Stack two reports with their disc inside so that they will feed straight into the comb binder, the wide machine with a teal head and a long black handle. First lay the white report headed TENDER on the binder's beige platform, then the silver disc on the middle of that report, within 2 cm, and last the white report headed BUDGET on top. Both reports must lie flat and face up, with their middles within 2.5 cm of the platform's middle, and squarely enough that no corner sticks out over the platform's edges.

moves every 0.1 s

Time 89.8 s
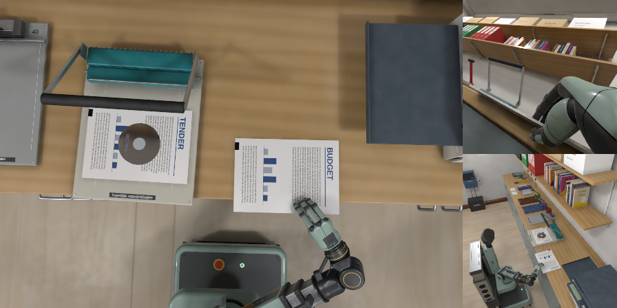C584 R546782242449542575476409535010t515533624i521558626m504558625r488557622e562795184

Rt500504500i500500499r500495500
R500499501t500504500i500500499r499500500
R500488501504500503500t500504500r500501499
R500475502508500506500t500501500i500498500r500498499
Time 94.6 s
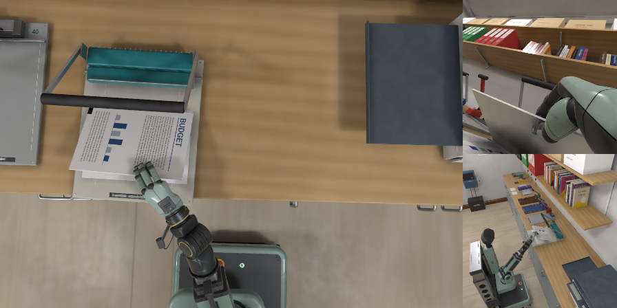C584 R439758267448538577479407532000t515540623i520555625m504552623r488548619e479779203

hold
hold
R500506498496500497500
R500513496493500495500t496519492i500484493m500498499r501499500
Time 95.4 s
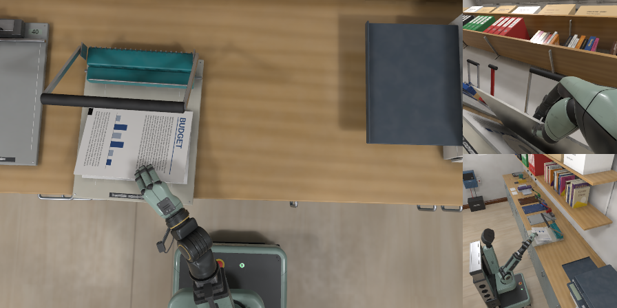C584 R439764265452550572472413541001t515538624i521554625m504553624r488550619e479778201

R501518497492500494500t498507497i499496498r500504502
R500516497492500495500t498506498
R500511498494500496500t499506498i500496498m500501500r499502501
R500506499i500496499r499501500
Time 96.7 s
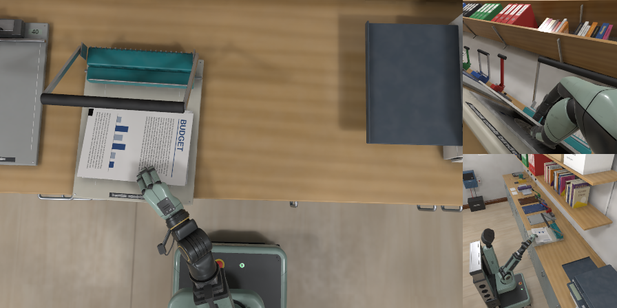C584 R439770264455559567467419549006t515535624i521556625m504556624r487553621e479779200

hold
R500499500500500500500t499505499i500497499
Rt500502500i500499500
Rt500499500i500501500m500501500
R501500501r500501500
Rt500500499i500501500m500502500r500502500
Rt500500499i500501500m500502500r500502500
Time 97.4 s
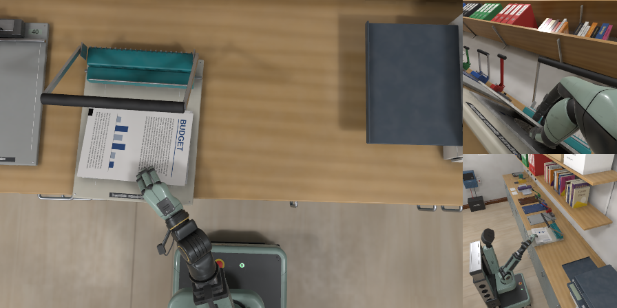C584 R439770264455559567467419549010t515533625i521558626m504557624r487554621e479779200

Rt500498500i500504500m500504500r500504500
Rt500497500m500503500
hold
Rt499499500
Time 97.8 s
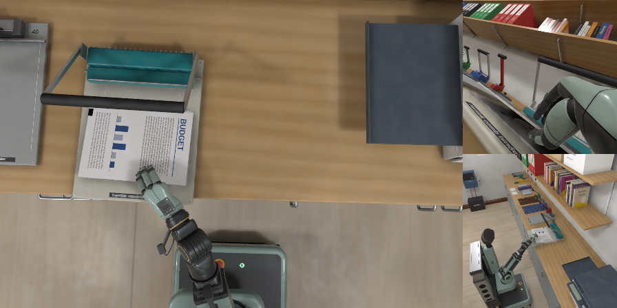C584 R439770264455559567467419549017t515529624i521561626m504561624r487558621e479779200

R500499500
R500499496499500499500
R500500492498500499500
R500500488497500498500t500502499
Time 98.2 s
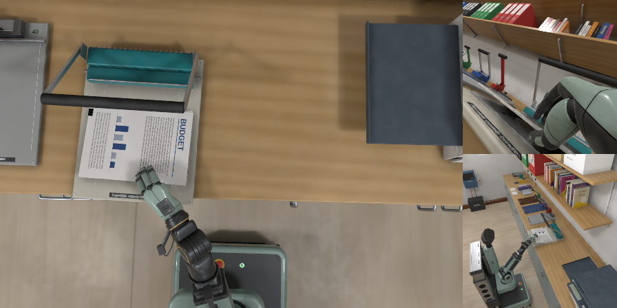C584 R439770263455560567467420550018t514528625i521562626m504561624r487558621e479778199

R500500486497500498500
R499498485497500498500t500503499
R499496485497500498500
R499487485t500502500
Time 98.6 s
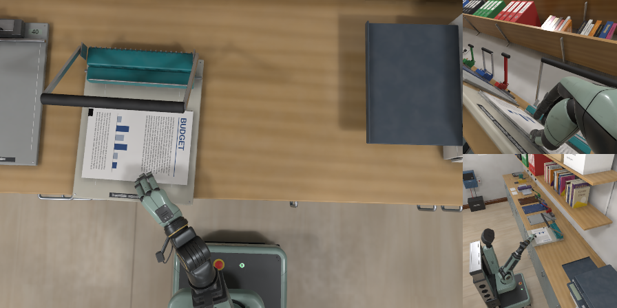C584 R439770258457563565465422552016t515531624i521562626m504561624r487558621e479777196

R499480486i500501500m500501501r500504500
R500481490r500505501
R500487495m500501501
Rm500501500
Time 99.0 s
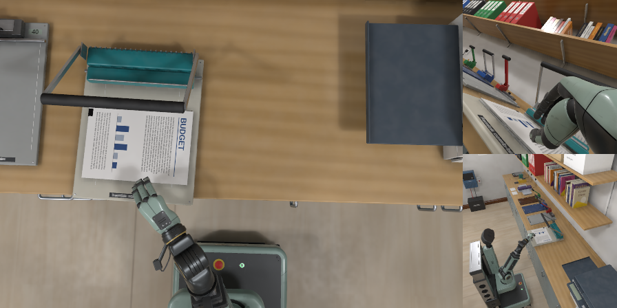C584 R438765255457564564464423553016t515531624i521563626m504562625r487563622e478772193

hold
hold
hold
R501496500t500496500i500504500m500504500r500504500
R501493500t500492500i500507500m500507500r500507500
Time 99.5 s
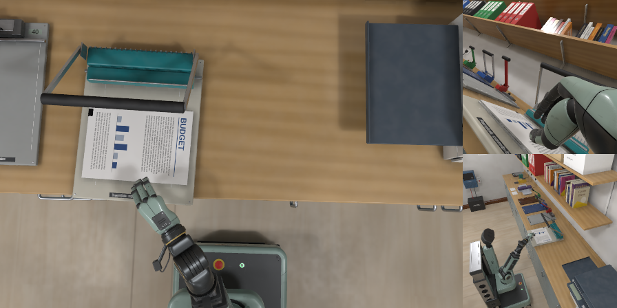C584 R438764254457564564464423553020t515530624i521564626m504565625r487565622e478772193

R501492500t500489500i500510500m500510500r500510500
Rt500489500i500511500m500511500r500511500
R500497501
hold
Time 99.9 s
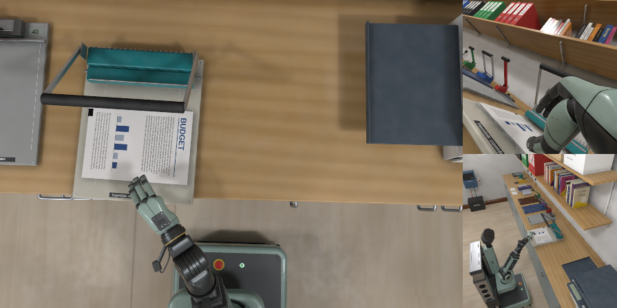C584 R438763254457564564464423553043t514518624i521576626m504576625r487577622e478770193

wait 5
R502500500
hold
hold
hold
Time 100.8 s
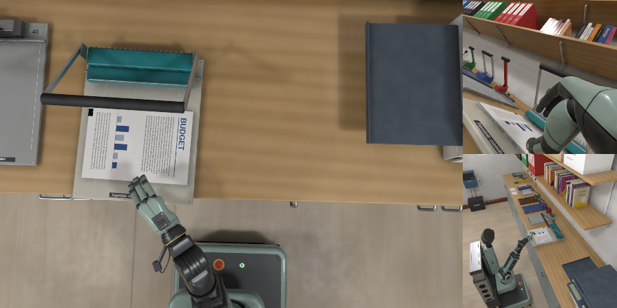C584 R438763254457564564464423553045t514517624i521577626m504577625r487577622e478770193

R500499501
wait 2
R501498500
R501492500e500493500
R501484500e500484500
R500475501e500475501
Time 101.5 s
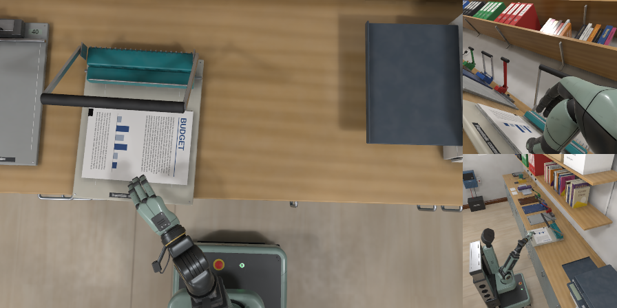C584 R438761254457564564464423553045t514517624i521577626m504577625r487577622e478768193

R500467501e500467501
R500463501e500463501
R501463501e500463501
R501465501e500465501
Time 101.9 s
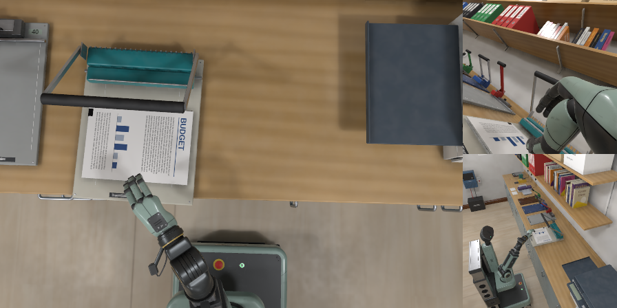C584 R438750254457564564464423553045t514517624i521577626m504577625r487577622e478758193

R501467501e500467501
R501467500e500467500
R501468500e500468500
R500472500e500471500
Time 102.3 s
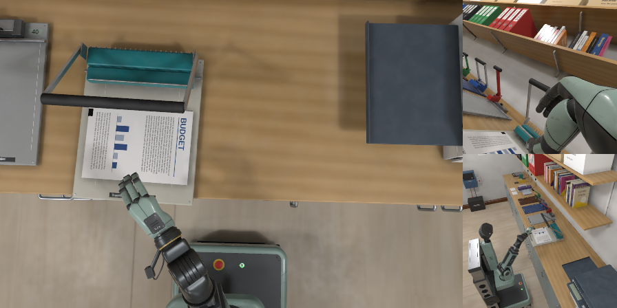C584 R438740254457564564464423553045t514517624i521577626m504577625r487577622e478748193

R500479501e500479500
hold
hold
hold
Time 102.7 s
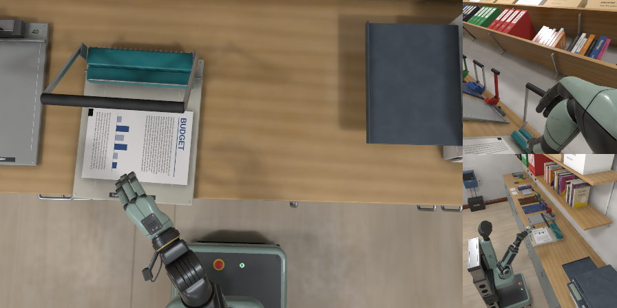C584 R438735254457564564464423553045t514517624i521577626m504577625r487577622e478743193

hold
hold
hold
hold
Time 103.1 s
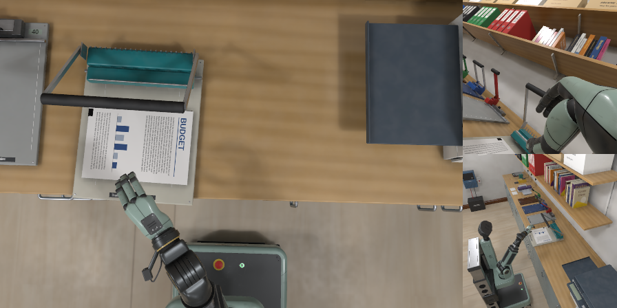C584 R438735254457564564464423553045t514517624i521577626m504577625r487577622e478742193

hold
hold
hold
hold
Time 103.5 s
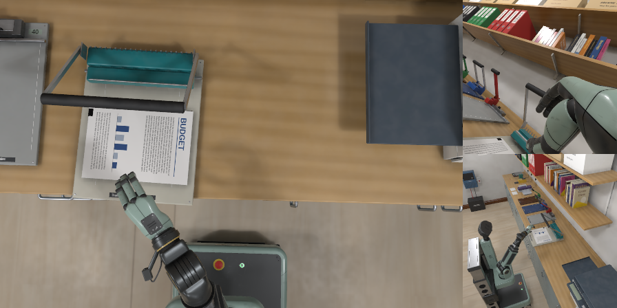C584 R438735254457564564464423553045t514517624i521577626m504577625r487577622e478742193

done
